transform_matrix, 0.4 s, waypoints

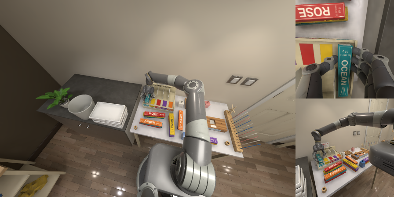R 641 321 115, -8 7 -99, 0 100 7, 37, tips 0 -31 176, 30 30 177, 0 29 178, -30 30 178. Base. Camera 13 174 951, 59 14 -80, 22 -97 0
matrix: -0.997 0.004 -0.077 0.641 -0.001 0.997 0.072 0.321 0.077 0.072 -0.994 0.115; gripper: 0.037; thumb: 0.000 -0.031 0.176; index: 0.030 0.030 0.177; middle: 0.000 0.029 0.178; ring: -0.030 0.030 0.178
base: 0.000 0.000 0.000

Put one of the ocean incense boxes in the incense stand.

matrix: -0.997 0.005 -0.073 0.641 -0.001 0.997 0.073 0.321 0.074 0.073 -0.995 0.110; gripper: 0.040; thumb: 0.000 -0.033 0.176; index: 0.030 0.031 0.178; middle: 0.000 0.031 0.178; ring: -0.030 0.031 0.178
